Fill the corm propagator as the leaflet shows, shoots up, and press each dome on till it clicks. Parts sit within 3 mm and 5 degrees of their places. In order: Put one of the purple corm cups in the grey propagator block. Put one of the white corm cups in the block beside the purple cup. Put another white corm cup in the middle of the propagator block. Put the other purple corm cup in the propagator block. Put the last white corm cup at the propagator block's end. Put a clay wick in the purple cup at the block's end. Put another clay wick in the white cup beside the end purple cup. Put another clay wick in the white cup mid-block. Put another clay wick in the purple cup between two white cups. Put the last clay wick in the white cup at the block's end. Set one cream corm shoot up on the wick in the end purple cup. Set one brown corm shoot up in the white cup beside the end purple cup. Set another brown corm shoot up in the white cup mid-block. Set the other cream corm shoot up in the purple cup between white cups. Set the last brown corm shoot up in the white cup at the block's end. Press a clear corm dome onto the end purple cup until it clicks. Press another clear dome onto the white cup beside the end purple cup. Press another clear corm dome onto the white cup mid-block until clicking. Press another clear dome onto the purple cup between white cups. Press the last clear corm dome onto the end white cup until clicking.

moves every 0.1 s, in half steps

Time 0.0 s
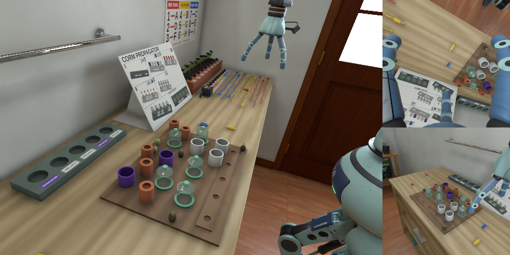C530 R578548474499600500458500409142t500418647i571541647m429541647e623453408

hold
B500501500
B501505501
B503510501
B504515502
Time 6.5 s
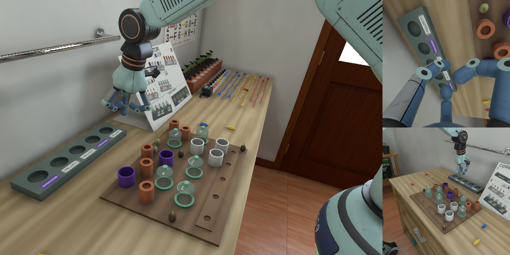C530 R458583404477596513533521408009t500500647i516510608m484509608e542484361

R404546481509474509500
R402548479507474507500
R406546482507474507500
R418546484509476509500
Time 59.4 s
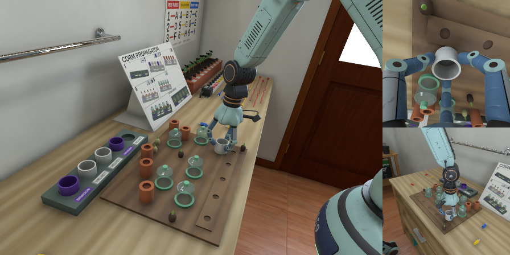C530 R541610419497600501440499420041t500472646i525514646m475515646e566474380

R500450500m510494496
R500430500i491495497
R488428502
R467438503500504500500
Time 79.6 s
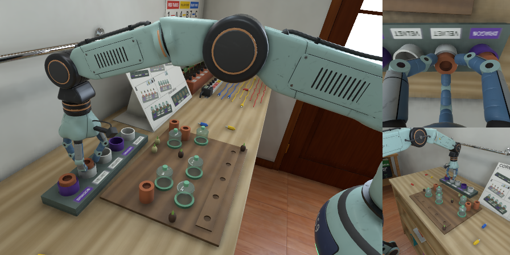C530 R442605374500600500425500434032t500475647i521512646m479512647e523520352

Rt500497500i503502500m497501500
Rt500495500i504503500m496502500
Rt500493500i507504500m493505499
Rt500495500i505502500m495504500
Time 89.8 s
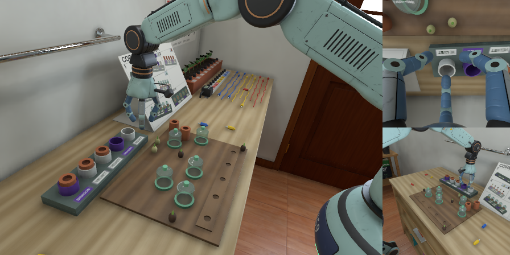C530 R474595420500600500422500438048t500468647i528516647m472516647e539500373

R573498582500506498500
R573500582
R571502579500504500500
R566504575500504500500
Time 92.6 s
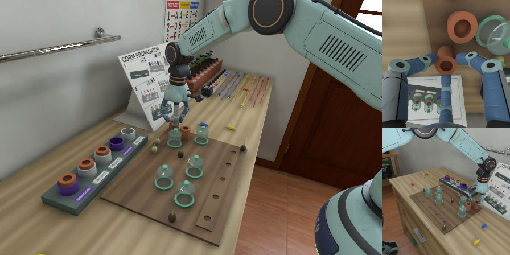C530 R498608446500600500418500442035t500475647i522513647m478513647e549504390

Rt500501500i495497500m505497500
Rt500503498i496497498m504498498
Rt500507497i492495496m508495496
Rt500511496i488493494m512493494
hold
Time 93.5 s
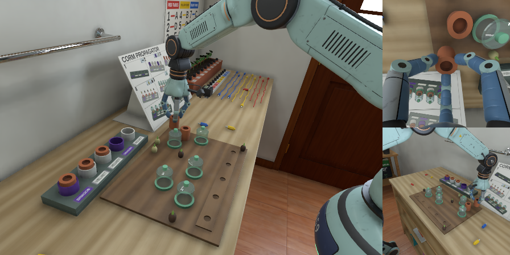C530 R498601446500600500418499442031t500477647i521512647m479512647e550501389

R491430491
R475440478500498498500
R455458461500496498500
R436472444500494500500
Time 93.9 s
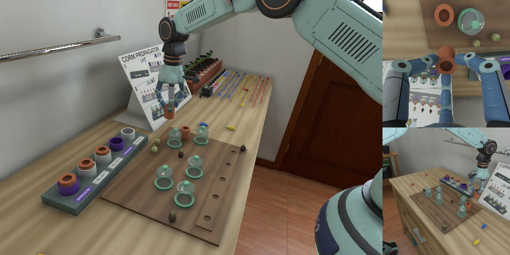C530 R491589440500600500419500441031t500477647i521512647m479512647e549496384

R425484434500494500500
R422492430500496500500
R422498430500496500500
R422500430500494500500
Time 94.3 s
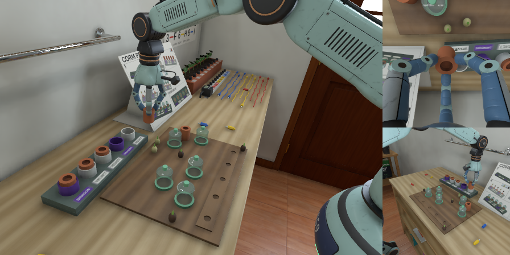C530 R474587425500600500422501438031t500477647i521512647m479512647e542499377

R423500432
R421502431500496502500
R428506439500494502500
R439508446
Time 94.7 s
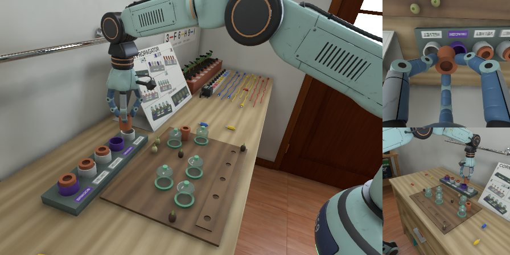C530 R460588412500600500424500435031t500477647i521512647m479512647e533508370

R457512461498496500500
R475516478
R487516490
hold
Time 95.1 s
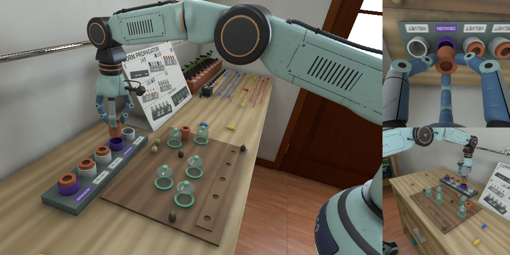C530 R453591406501600500425500434031t500477647i521512647m479512647e529516368

R500502500
hold
hold
R500512500
R500526500
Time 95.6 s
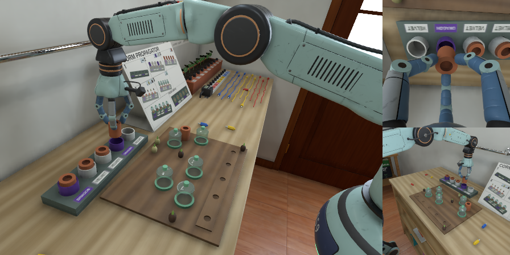C530 R453592406500600500425500434031t500477647i521512647m479512647e529517368

R500530500
R500526502
R502526500
R502528500
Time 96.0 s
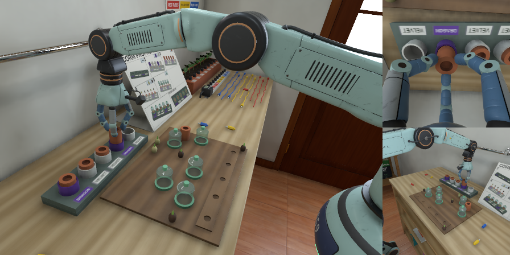C530 R453599406500600499425500434031t500477647i521512647m479512647e529519368

R500528500
R498526500
R500520500
R500514500
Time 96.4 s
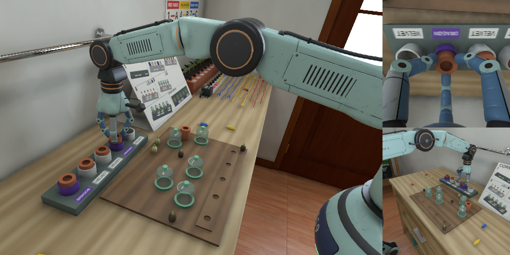C530 R453604406500600500425500434031t500477647i521512647m479512647e528522369

R500508500
hold
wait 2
Rt500505498i494496497m506497497
Rt500499500i499500500m501500500
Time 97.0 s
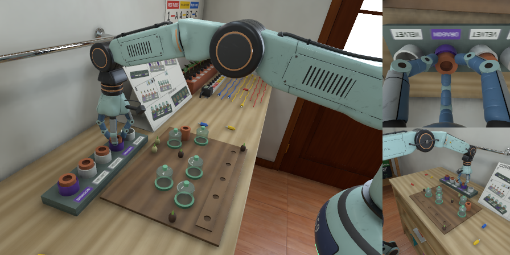C530 R453605406500600500425500434032t500476647i521512647m479512647e528523369

Rt500498500i502501500m498501500
Rt500496500i503502500m496502500
Rt500492500i507504500m493504500
hold
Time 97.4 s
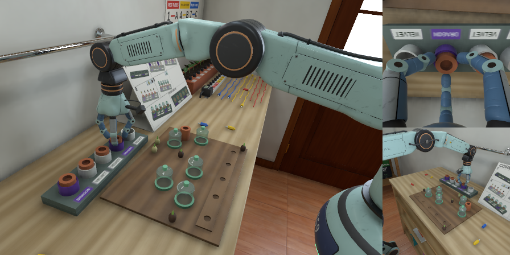C530 R453605406500600500425500434044t500470647i526515647m474515647e528523369

Rt500496500i504502500m496502500
Rm499501499
R500492500
R502474502
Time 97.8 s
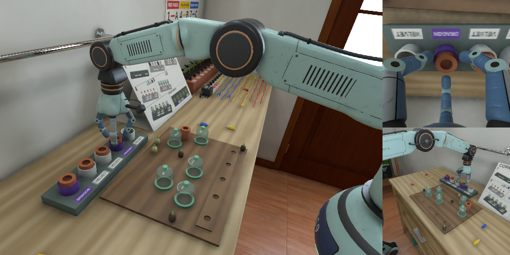C530 R453604406500600500425500434049t500468647i528516647m472516646e528522369

R515460508
R536458518
R556464529
R579474540502498500500
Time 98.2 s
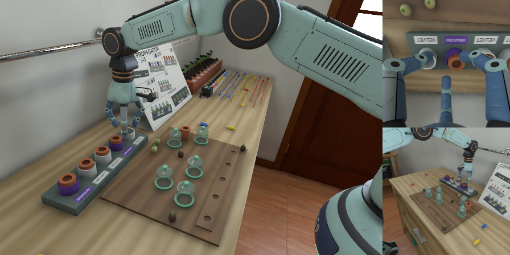C530 R462596411500600500425500434049t500468647i528516647m472516646e533509370

R594486549502496502500
R596492549
R597496551500498500500
R594500549500498500500
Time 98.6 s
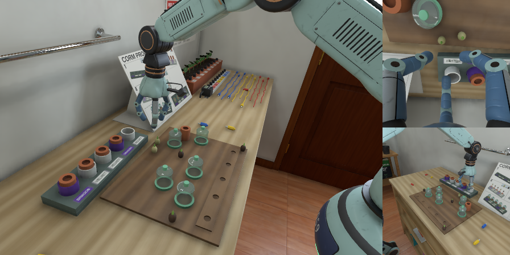C530 R483594422498600501426499432049t500468647i528516647m472516646e544493374

R595502551500498500500
R594502549500496500500
R585504543
R573506537502498500500
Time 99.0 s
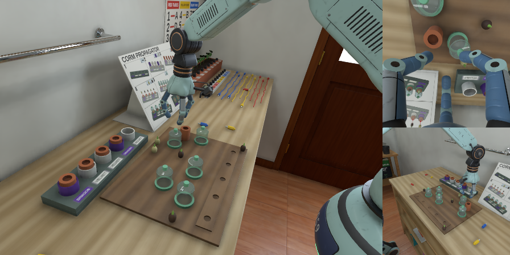C530 R502595432497600501428499431049t500468647i528516647m472516646e553485379

R554512528
R532516517
R515516508
hold
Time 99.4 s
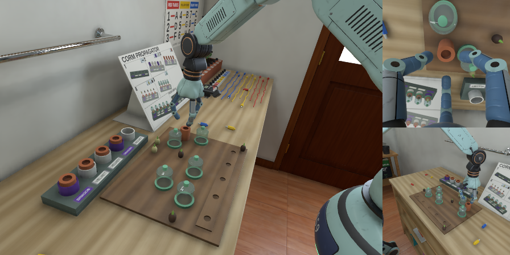C530 R509598435497600501428499430049t500468647i528516647m472516646e556484382

hold
hold
R500514500
R500530500
R500538500
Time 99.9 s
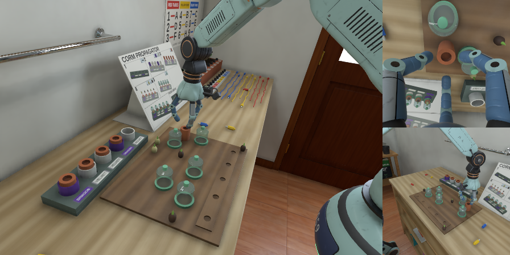C530 R509601435497600501428499430049t500468647i528516647m472516646e556486383

R500536500
R500530500
R500520500
R500510500
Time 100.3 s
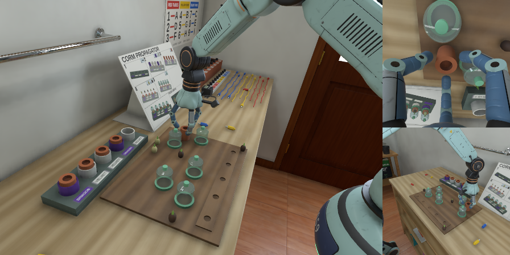C530 R509608435498600501428499430049t500468647i528516647m472516646e554490384

hold
hold
hold
Rt500506499i495497499m504498500
hold
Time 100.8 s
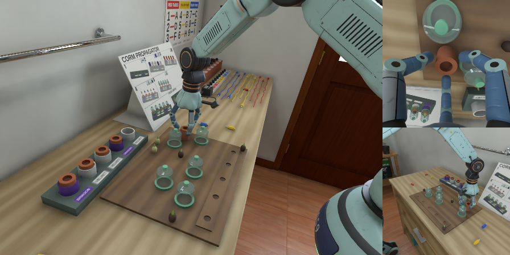C530 R509608435497600501428499430044t500470647i526515647m474515646e554490384

Rt500506500i495497500
Rt500504500i496498500m504498500
Rt500504500i496498500m503498500
Rt500505500i495497500m503498500
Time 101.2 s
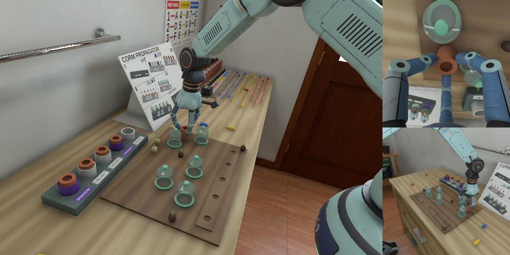C530 R509608435497600501428499430034t500475647i522513647m478513646e554490384

Rt500499500i499500500m503498500
Rt500501499i498499499m501499499
Rt500505498i494496497m505497498
Rt500509497i490494495m509495496
R500490500t500507498i492495497m507496498
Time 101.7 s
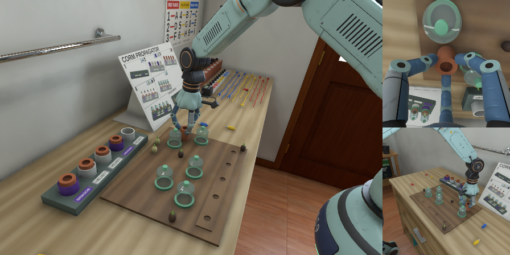C530 R509608435497600501428499430032t500477646i520512646m478513646e554490384

R500472500m507496497
R500450500
R500430500
R486428498
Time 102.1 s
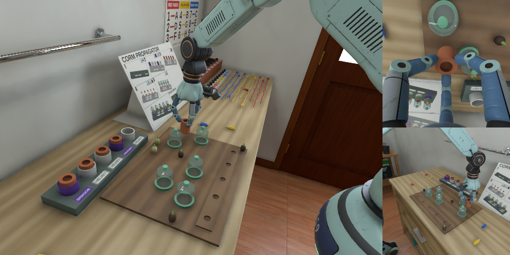C530 R509598435497600502428499431032t500477646i521512647m479512646e556484382

R465438493t500507497i491494496m508495497
R438458485500502500500t500508497i490493495m509495496
R413472477500504500500t500509497i489493495m510494496
R397486472
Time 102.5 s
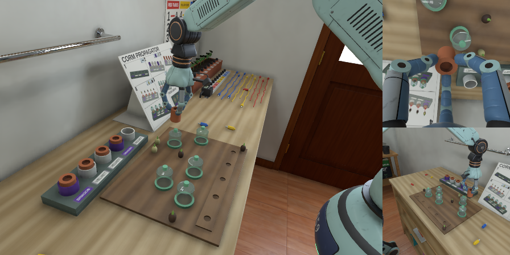C530 R496588432497600502427499432031t500477646i520512646m479512646e553485378

R393494472500502500500
R391498471500504500500
R393502472
R405506475500502502500
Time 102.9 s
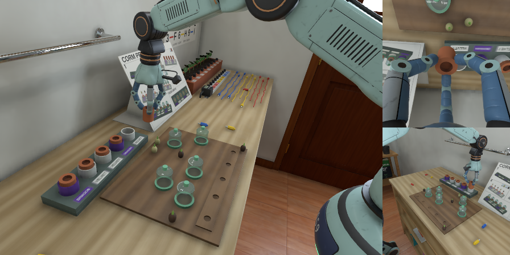C530 R473587426498600501426500433031t500477647i520512646m479512646e541499376

R418508480500502502500
R438512485500502502500
R463518490
R483516495
